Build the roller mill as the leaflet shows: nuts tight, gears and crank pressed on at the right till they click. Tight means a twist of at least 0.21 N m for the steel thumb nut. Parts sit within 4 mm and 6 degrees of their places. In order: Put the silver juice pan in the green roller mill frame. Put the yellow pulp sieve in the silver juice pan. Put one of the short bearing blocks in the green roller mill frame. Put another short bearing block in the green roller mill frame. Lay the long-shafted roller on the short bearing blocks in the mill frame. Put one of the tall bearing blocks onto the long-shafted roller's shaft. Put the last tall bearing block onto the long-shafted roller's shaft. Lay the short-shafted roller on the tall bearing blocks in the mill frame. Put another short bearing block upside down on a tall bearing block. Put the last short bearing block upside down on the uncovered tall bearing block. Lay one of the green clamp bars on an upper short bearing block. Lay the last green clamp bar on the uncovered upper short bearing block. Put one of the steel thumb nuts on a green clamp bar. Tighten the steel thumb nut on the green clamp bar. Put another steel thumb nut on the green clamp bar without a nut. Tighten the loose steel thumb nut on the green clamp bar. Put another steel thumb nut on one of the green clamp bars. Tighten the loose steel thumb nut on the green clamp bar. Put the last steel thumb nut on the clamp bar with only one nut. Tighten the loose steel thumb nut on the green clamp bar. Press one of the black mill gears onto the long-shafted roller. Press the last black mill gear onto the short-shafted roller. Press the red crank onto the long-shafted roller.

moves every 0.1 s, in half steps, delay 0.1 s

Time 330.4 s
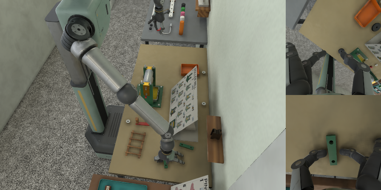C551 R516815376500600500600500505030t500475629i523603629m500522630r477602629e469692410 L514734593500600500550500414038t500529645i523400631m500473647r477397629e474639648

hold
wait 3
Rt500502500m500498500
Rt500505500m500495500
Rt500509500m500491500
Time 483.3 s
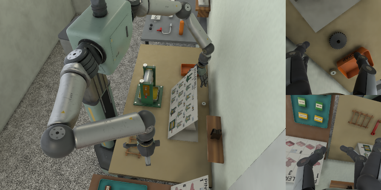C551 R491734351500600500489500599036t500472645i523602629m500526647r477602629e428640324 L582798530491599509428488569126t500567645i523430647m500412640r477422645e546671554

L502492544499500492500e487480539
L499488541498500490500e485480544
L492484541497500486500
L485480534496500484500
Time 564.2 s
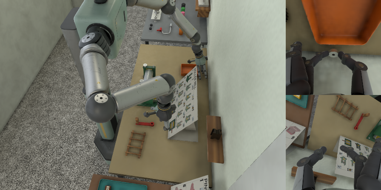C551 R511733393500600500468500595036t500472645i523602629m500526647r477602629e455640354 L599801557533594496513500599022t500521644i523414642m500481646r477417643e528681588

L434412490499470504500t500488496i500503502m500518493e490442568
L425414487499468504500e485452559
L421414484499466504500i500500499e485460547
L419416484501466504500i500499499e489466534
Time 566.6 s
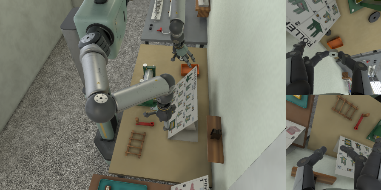C551 R511733393500600500468500595036t500472645i523602629m500526647r477602629e455640354 L548735515521594527422500562022t500521644i523421645m500481646r477422645e539624552

hold
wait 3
L499502504
hold
hold
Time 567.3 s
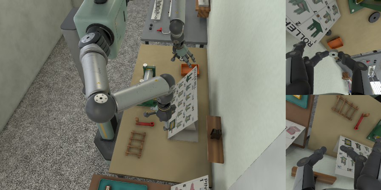C551 R511733393500600500468500595036t500472645i523602629m500526647r477602629e455640354 L548735515521594527422500562022t500521644i523421645m500481646r477422645e539624553

hold
B496500500
B486500500
B471500500
B458501500
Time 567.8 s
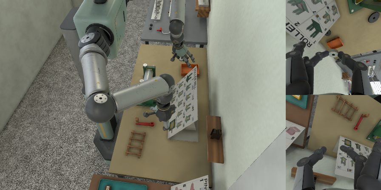C551 R508734394500600500468500595036t500472645i523602629m500526647r477602629e449640354 L545736515521594527422500562022t500521644i523421645m500481646r477422645e533624554

B447501500
B442501499
B443501499
B447501500
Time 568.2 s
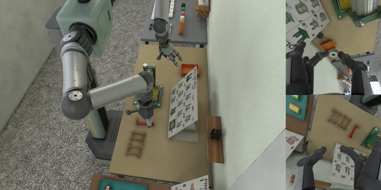C551 R483733398501600500468500595036t500472645i523602629m500526647r477602629e425640359 L521735519522594527422501562022t500521644i523421645m500481646r477422645e509624558

B455501500
B466501500
B481500500
hold
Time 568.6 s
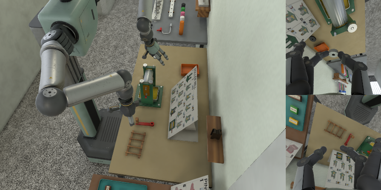C551 R466733401501600500468500595036t500472645i523602629m500526647r477602629e410640361 L503735523522594527422501562022t500521644i523421645m500481646r477422645e494624560

hold
hold
L498502502500498500500
hold
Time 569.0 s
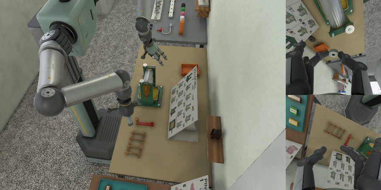C551 R467733400500600500468500595036t500472645i523602629m500526647r477602629e410640361 L505735522521594527422500562022t500521644i523421645m500481646r477422645e494624560

hold
hold
hold
hold
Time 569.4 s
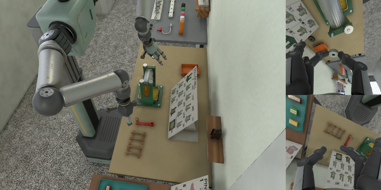C551 R466733401500600500468500595036t500472645i523602629m500526647r477602629e410640361 L503735522521594527421500562022t500521644i523421645m500481646r477422645e494624560

hold
L503508493500502500500
L510516488500504500500
L509524491
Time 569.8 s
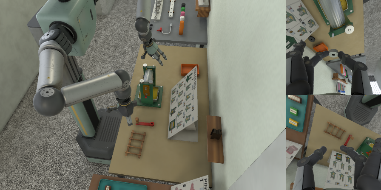C551 R466733401500600500468500595036t500472645i523602629m500526647r477602629e410640361 L504736521521594527422500562022t500521644i523421645m500481646r477422645e494625558

L504528497
L498526502
L496520503498502498500
L498516500
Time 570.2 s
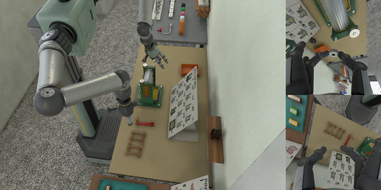C551 R466733401500600500468500595036t500472645i523602629m500526647r477602629e410640361 L505741520522594527422500563022t500521644i523421645m500481646r477422645e495629557

L498514500
L498510502
L498504502
hold
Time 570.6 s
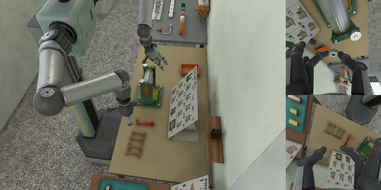C551 R466733401500600500468500595036t500472645i523602629m500526647r477602629e410640361 L506744520522594526423501564022t500521644i523421645m500481646r477422645e495630557

hold
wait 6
L496504501
L494506499
L491508497502500500500
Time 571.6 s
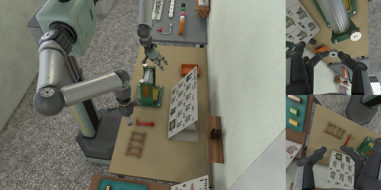C551 R466733401500600500468500595036t500472645i523602629m500526647r477602629e410640361 L505744520522594526423501563022t500521644i523421645m500481646r477422645e496631557

L491510497
L492510499
L492510499500498498500
L490508500
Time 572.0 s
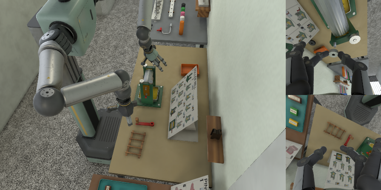C551 R466733401500600500468500595036t500472645i523602629m500526647r477602629e410640361 L504746519523594527422501563022t500521644i523421645m500481646r477422645e496633555

L490508500
L494508499
L496508501
L498508500
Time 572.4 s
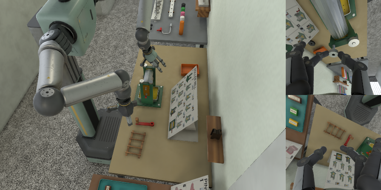C551 R466733401500600500468500595036t500472645i523602629m500526647r477602629e410640361 L503748519523594527422501563022t500521644i523421645m500481646r477422645e496634554

L498510502
L498512502
L498512502
L498512502
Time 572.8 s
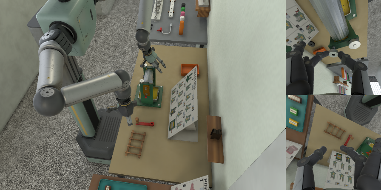C551 R466733401500600500468500595036t500472645i523602629m500526647r477602629e410640361 L503750519523594527422501563022t500521644i523421645m500481646r477422645e496636553

L498512502e499500492
L498512500e498500490
L498510502e499502496
L498500502e501500504
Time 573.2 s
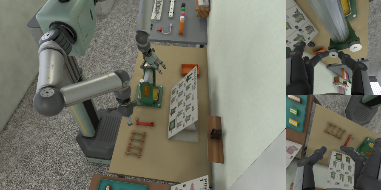C551 R466733401500600500468500595036t500472645i523602629m500526647r477602629e410640361 L502751519523593527422501563022t500521644i523421645m500482646r477422645e496636552

hold
hold
hold
hold
hold
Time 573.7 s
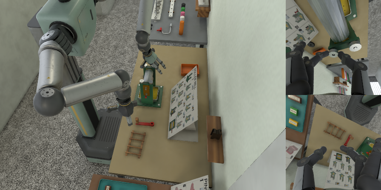C551 R466733401500600500468500595036t500472645i523602629m500526647r477602629e410640361 L502751519523594527422501563022t500521644i523421645m500481646r477422645e496636552

L499502504489500508500t500493498m500510497
L501504504480500517500t500499500m500501500
L501504506477500520500t500501500m500499500e504512588
L501504506475502520500e499526597
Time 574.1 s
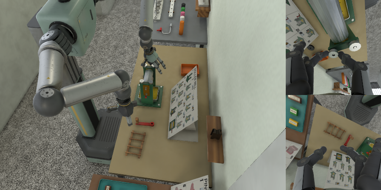C551 R466733401500600500468500595036t500472645i523602629m500526647r477602629e410640361 L503751519514598516422501563024t500522645i523421645m500480646r477422645e497636565

L501506506475500522500t500501500m500499500
L501504504477500520500t500501500
L500502502485500510500t500503500i500497499m500498500r500497499
L498502502494500503500
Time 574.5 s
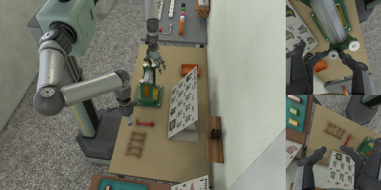C551 R466733401500600500468500595036t500472645i523602629m500526647r477602629e410640361 L503752520501600501422500563027t500523645i523421645m500478646r477422645e495640580

Lm500499500
Li500489494m500499500r500488494
Li500487492r500484491
Li500484489r500485490
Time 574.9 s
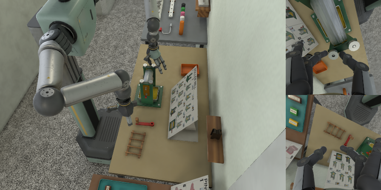C551 R466733401500600500468500595036t500472645i523602629m500526647r477602629e410640361 L503752519501600500422500563031t500525645i523411640m500477646r477410639e495640580

L499500504500498500500i500488491r500490493
L499500504500496500500i500492493r500492494
L498500502500494500500i500496496r500494495
L498502500500478500500i500498498
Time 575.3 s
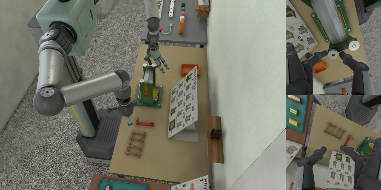C551 R466733401500600500468500595036t500472645i523602629m500526647r477602629e410640361 L503752520501600500421500561031t500525645i523401632m500477646r477399631e495640581

L498502500500458500500i500498498r500498498
L498500500500448500500
L498500502500450500500
L498502502500470500500
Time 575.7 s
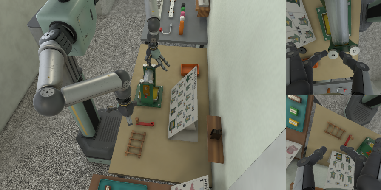C551 R466733401500600500468500595036t500472645i523602629m500526647r477602629e410640361 L503752520500600500405500530031t500525645i523402633m500477646r477399631e495643582

L498502502500488498500i500497498r500497497
hold
Li500496496
Lt500499500i500497497m500501500r500498498
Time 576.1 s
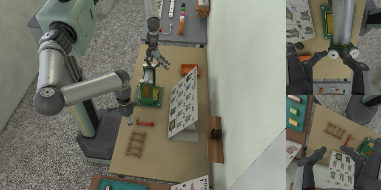C551 R466733401500600500468500595036t500472645i523602629m500526647r477602629e410640361 L503752520501600500403501525031t500525645i523400631m500477646r477399631e495643582

L498502500500502500500t500495500m500504500
L498502500500504500500
Lt500495500m500504500
L498500502500510500500t500499500m500501500e500492500
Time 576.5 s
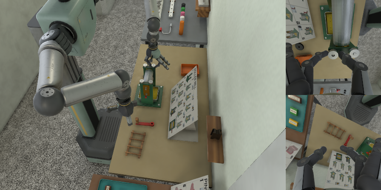C551 R466733401500600500468500595036t500472645i523602629m500526647r477602629e410640361 L503752520501600500404501527024t500521645i523398629m500480647r477400632e495643582

L498500502500546500500t500495498i500502502m500509497r500499499e501482492
L498500502500582500500t500490496i500506505m500517493r500502502
L498502500500602500500t500486495m500522491r500505504
L498502502500606500500t500487495i500506505r500507505e500474488
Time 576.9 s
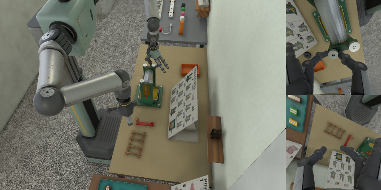C551 R466733401500600500468500595036t500472645i523602629m500526647r477602629e410640361 L503752520501600500430500571021t500520644i523402633m500482646r477403634e495640581

L498500502500608500500t500486495i500506505m500521492r500507505
L498500502500608500500i500507505r500507505e500496498
L498500502500608500500i500507505r500507504
L498500502500608500500i500506504r500506504e500496500
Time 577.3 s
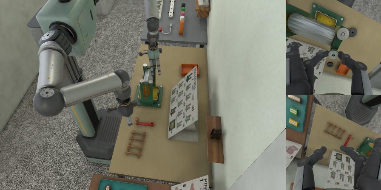C551 R466733401500600500468500595036t500472645i523602629m500526647r477602629e410640361 L503752520501600500505500600020t500520644i523409639m500482646r477411640e495637579

L498500500500608500500i500506504e500500500
L498500500500608500500r500504502
L498500500500608500500r500502501e500500502
L498500500500610500500
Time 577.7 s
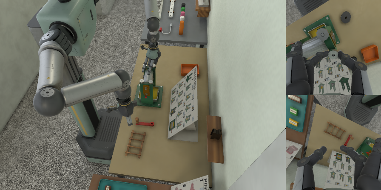C551 R466733401500600500468500595036t500472645i523602629m500526647r477602629e410640361 L503752520500600500577500564020t500520644i523415642m500482646r477417643e495637579

L498500500500608500500r500502501e500502502
L498500500500610498500
L496500501500610498500e500500500
L496500501500608500500e500502502
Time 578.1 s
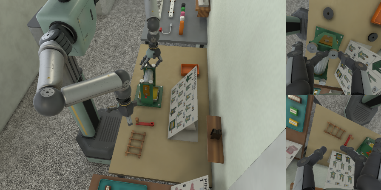C551 R466733401500600500468500595036t500472645i523602629m500526647r477602629e410640361 L503752520500600500599500488020t500520644i523415643m500482646r477418644e495637579

L498500500500608500500
L498500500500610500500
L496500501500610500500e500488488
L496500501500608500500e500492498
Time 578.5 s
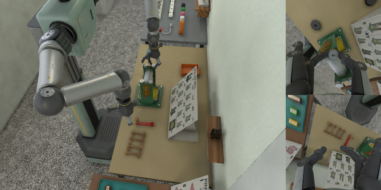C551 R466733401500600500468500595036t500472645i523602629m500526647r477602629e410640361 L503752520500600500559500419020t500520644i523415643m500482646r477418644e495635577

L498500502500608500500
L496500503500608500500e500500500
L496500501500608498500e501504504
L496500501500610500500e500520516
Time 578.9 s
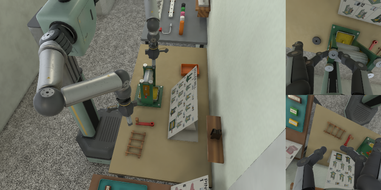C551 R466733401500600500468500595036t500472645i523602629m500526647r477602629e410640361 L503752520500600500482501402020t500520644i523415643m500482646r477418644e495634577

L496500501500610500500e500520514
L498500502500606500500
L496500503500610500500
L496500503500602500500
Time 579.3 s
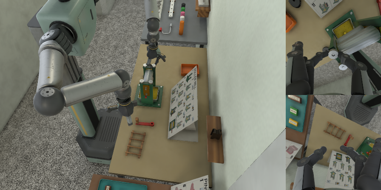C551 R466733401500600500468500595036t500472645i523602629m500526647r477602629e410640361 L503752520501600500415501447020t500520644i523415643m500482646r477418644e495635577

L498500502500562500500
L498498502500524500500
hold
hold
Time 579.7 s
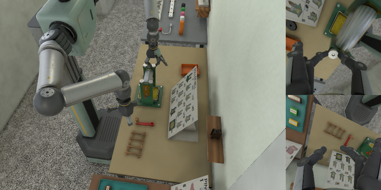C551 R466733401500600500468500595036t500472645i523602629m500526647r477602629e410640361 L503752520501600500404501473020t500520644i523415643m500482646r477418644e495633576

L498500502500498500500t500490497i500499499m500516494r500501500
L498500502500496500500t500497499i500499500m500506498
Lt500501500i500499500m500499500r500499500
L496500503500490500500i500501500r500499500
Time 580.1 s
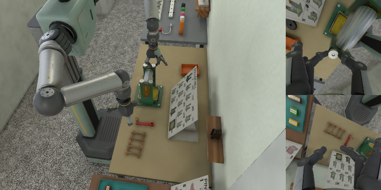C551 R466733401500600500468500595036t500472645i523602629m500526647r477602629e410640361 L503752520501600501404501471023t500521645i523414642m500481646r477419644e495633576

L496500503498456500500t500501500m500499500
L498500500498418500500i500499499
L498502500500398500500t500503500m500498500
L498502500500394500500i500495497m500498500e500520510
